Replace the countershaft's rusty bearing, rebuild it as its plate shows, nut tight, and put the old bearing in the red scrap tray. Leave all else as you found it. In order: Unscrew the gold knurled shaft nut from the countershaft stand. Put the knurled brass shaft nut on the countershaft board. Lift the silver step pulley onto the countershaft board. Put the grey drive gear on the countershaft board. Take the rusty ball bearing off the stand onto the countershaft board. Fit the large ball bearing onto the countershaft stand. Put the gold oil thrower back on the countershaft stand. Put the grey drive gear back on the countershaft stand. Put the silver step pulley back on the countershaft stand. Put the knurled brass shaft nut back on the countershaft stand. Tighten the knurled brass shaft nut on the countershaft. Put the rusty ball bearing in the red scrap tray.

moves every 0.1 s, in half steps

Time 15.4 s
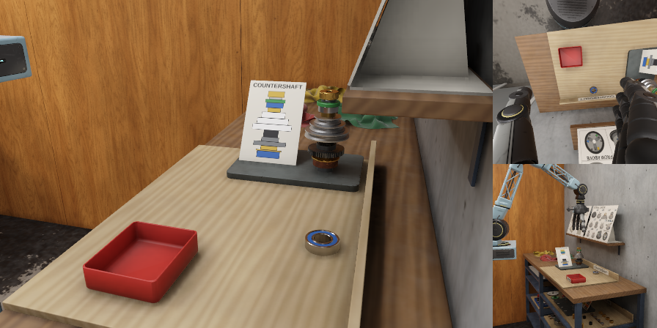C522 R476495377499600500544501590152t500408676i530590678m500590678r470590678e377375408

hold
R502502506t500503500i500497500m500497500r500497500
R508506516t500507500i500493500m500493500r500493500
R521522535500508500500t500510500i500490500m500490500r500490500
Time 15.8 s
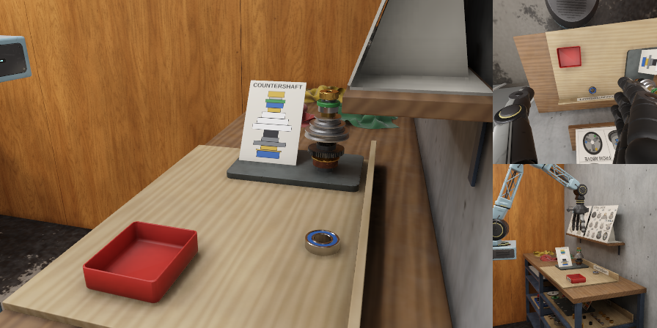C522 R477496380499600500545501589148t500413677i530584679m500584679r470584679e378375408

R535544552502518499500t500504501i500499500m500499500r500499500
R543560563502530499500t500513504i500494502m500494502r500494502
R547568565502540499500t500499499i500498499m500498499r500498499
R549570566503546497500t500500498
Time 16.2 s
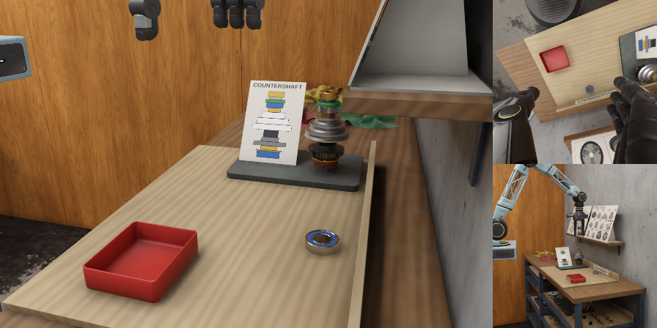C522 R487510393500600501566500575136t500420678i530579679m500579679r470579679e388379409

R550570565503550497500t500498498i500499499m500499499r500499499
R552570564502548496500t500508501i500496501m500496501r500496501
R555570561502546496500t500521503i500489502m500489502r500489502
R554570559502546496500t500500499i500499500m500499500r500499500
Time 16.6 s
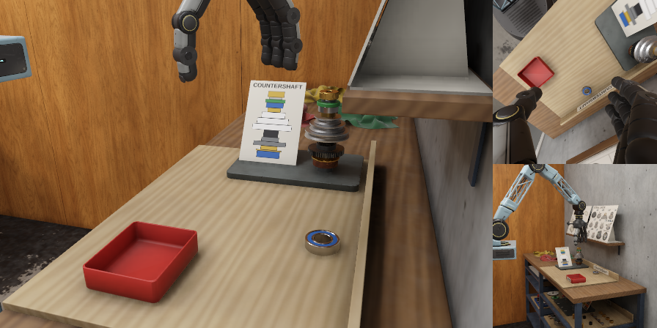C522 R498525407502600502588498547120t500429679i530572679m500572679r470572679e403385412

R555570558502544496500i500504499m500504499r500504499
R556568560500542497500
R556568560500542497500
R559568560501540494500
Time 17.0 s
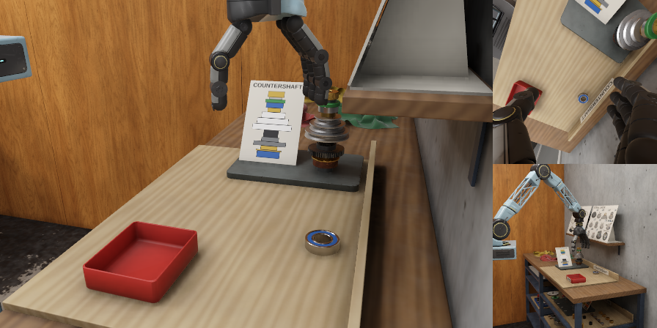C522 R511540420503600501599496516134t500420676i530578678m500578678r470578678e419395419

R559568560501538494500
R561566559500538497500t500499500
R561566559500536497500
R561564562499534496500
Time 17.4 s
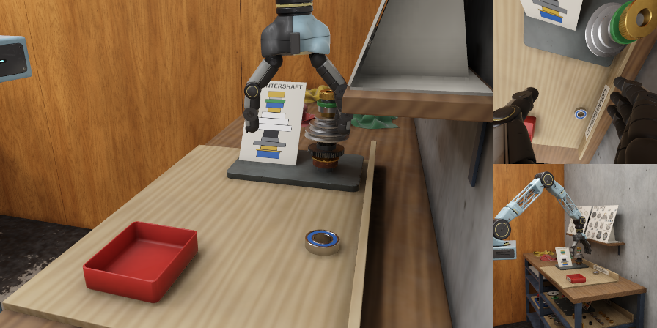C522 R524555433505600499599495487135t500419676i530578678m500578678r470578678e433408430

R560562564499530496500
R559554566499524496500
R554546567500516497500
R542528567
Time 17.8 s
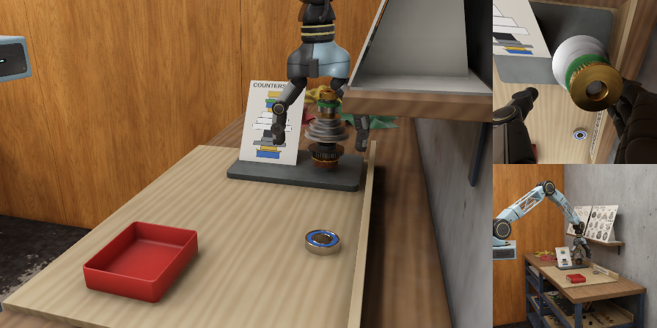C522 R537566447506600498596494472136t500419676i530578678m500578678r470578678e443422442

R528512563
R515500550500500497500
R508498535
R506500521
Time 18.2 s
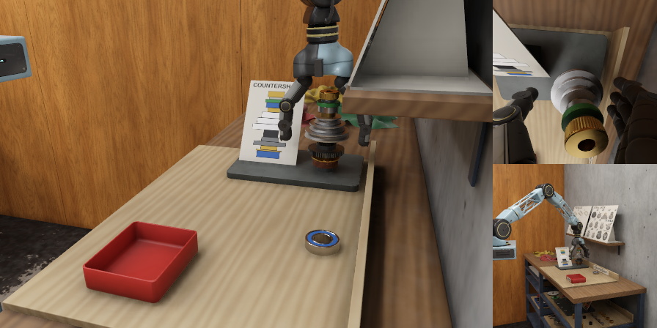C522 R540567457507600498596493471136t500419676i530578678m500578678r470578678e445426448

R504500512
hold
hold
hold
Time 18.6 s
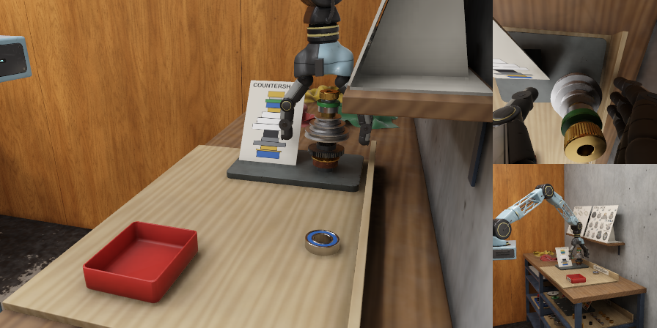C522 R541567458507600498596493471136t500419676i530578678m500578678r470578678e445427449

hold
Rt500502500i500498500m500498500r500498500
Rt500508500i500485502m500489501r500485502
Ri500483502m500489501r500483502
Rt500508500i500485502m500489501r500485502
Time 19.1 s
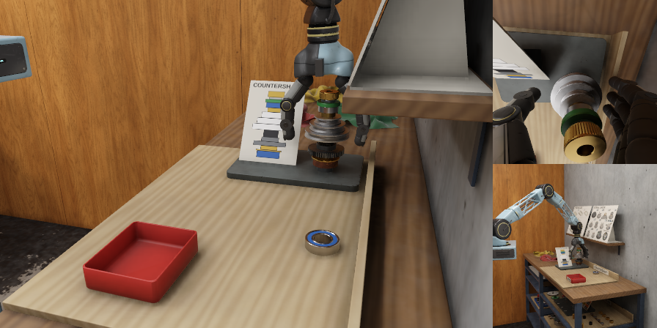C522 R541567458507600498596493471121t500425676i530566680m500570679r470566680e445427449

Rt500508500i500489500m500491500r500489500
Rt500508499i500492499m500493499r500492499
Rt500504500i500494499m500494499r500494499
Ri500494498r500494498
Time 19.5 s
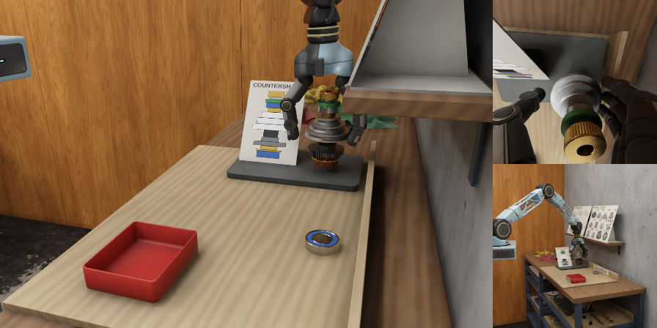C522 R541567458507600498596493471104t500433676i530555679m500560678r470555679e445427449

hold
hold
hold
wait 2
R496496501501500502500
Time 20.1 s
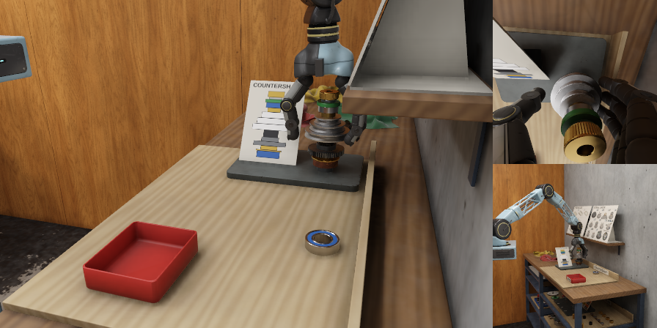C522 R540567458507600498596493471103t500433676i530550678m500559678r470550678e445427449

R490494503500500503500
R485492504501500504500
R479492506502500506500
R475492507502500506500i500497500m500494499r500496500
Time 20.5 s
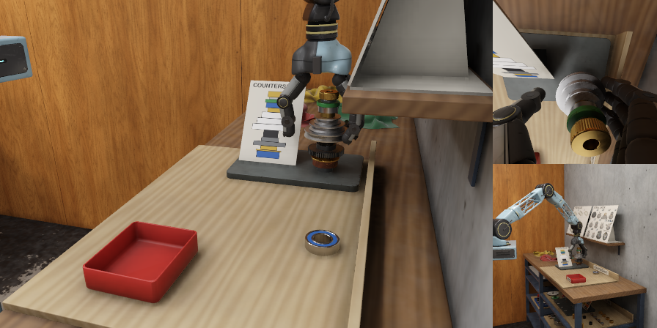C522 R538566459503600499596496471109t500433676i530556678m500565678r470556678e445426449

R469492510502500506500i500491500m500488499r500492500
R466494512502500506500i500483500m500483501r500485500
R463494512m500481501r500482499
R466496512
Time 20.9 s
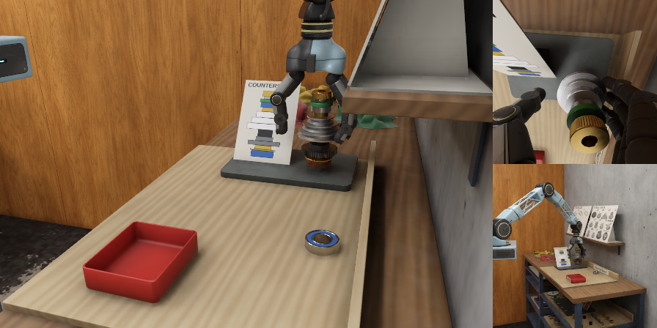C522 R534565460500600500596500471108t500433676i530556679m500564678r470554678e444424448

R470496514498498501500
R478496511
hold
R485496507
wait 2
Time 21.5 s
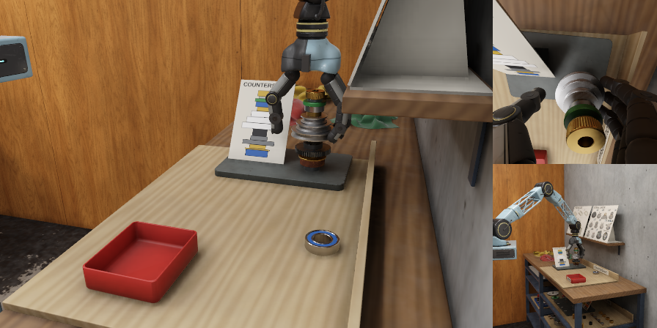C522 R532565460500600500596500471106t500433676i530553679m500562678r470553678e443423449

R479496509
R473496512
R470496511
R473496512
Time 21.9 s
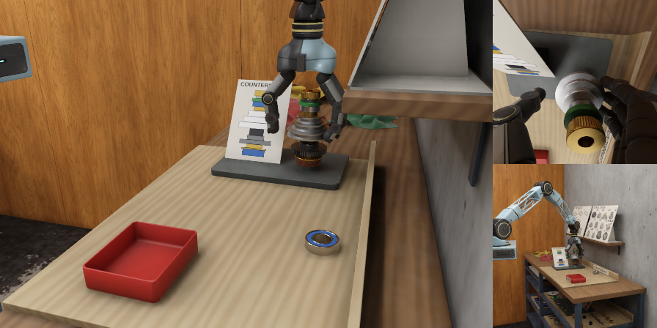C522 R530565461500600500596500471106t500433676i530553679m500563678r470553678e442422449

hold
hold
R494496505
R503496503
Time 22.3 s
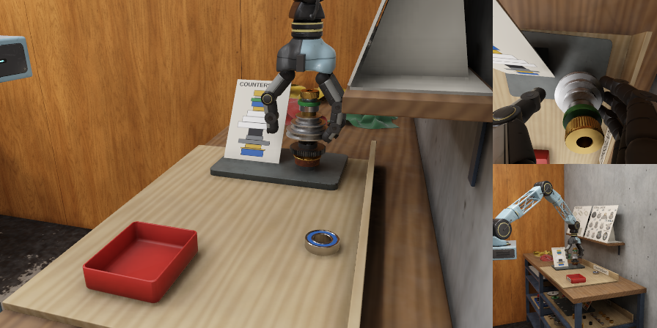C522 R530565461500600500596500471104t500433676i530551679m500560678r470551678e442422449

R508496501
R508496501i500490499m500489500r500490499
R504496499i499493499m500491500r501492499
R500498500i498497500r501494499
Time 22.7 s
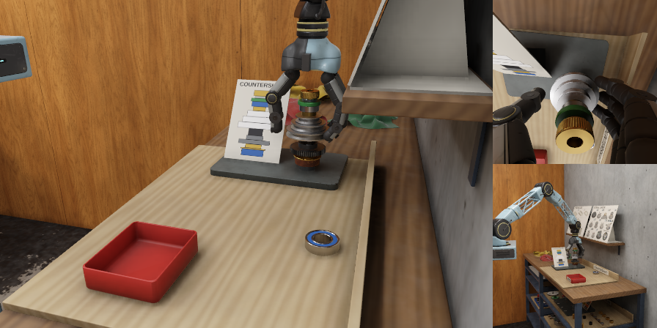C522 R532565461500600500596500472097t500432676i530543678m500553678r470545678e443423449

Ri497499500r502495500
Ri497500500r503496500
Ri496500500r503497500
hold
R497496500t500507500m500501500r500500501
R500486500t500510500r500500501
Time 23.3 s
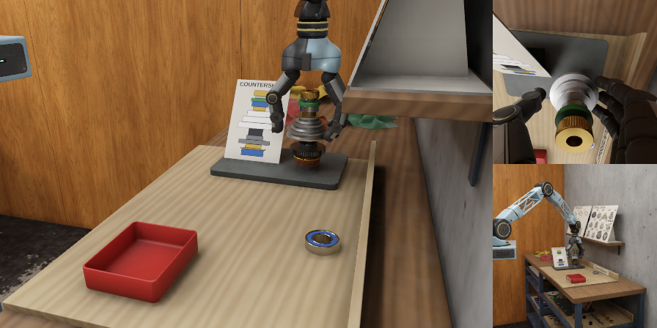C522 R532565461500600499596500472095t500436676i530544678m500554678r470545678e443423449

R502474499t500513500r500499500
R500462500502504499500t500513500r500499500
R498454501502510499500t500512500
R496450501500518500500t500511500
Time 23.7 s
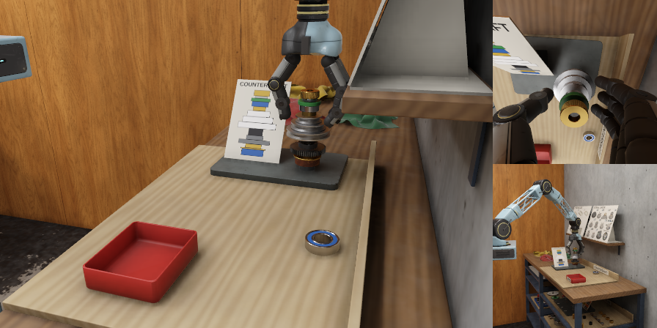C522 R532556461501600500594499467081t500450676i530543678m500554678r470544679e440419448

R494452505501524502500t500511500
R498458507501534502500t500503499i500497499m500497499r500496499
R503468503498542501500t500511497i500490498m500490499r500490498
R505476503498546501500t500502500i500497500m500498500r500497500
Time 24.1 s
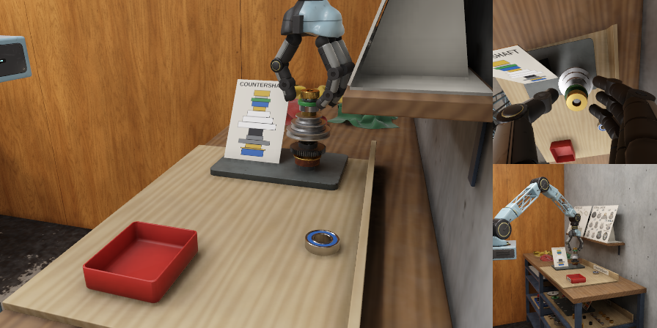C522 R532548462500600500582500442065t500459675i530538677m500548678r470538677e436415451

R507484505500548500500t500503501i500498501m500497501r500497501
R507490502500548500500t500500501m500496500r500500501
R506494501500544500500m500492500
R506498501500538500500t500501500i500499500m500499500r500499500
